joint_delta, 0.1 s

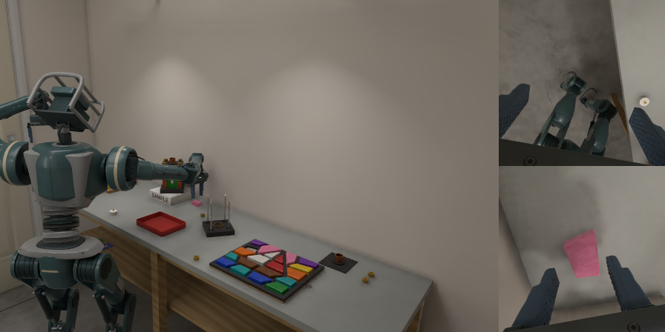R joints 69 43 -62 52 -110 91 129, 577 -419 53, -1 0 -100, -83 56 0, 53. L joints 136 59 -101 105 -59 111 -104, 369 288 373, 0 -1 -100, 46 -89 1, 110. Torso joints 374. Base. Camera -1375 -762 764, 96 3 -26, 4 -100 4

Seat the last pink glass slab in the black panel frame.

R498499500498499496500500
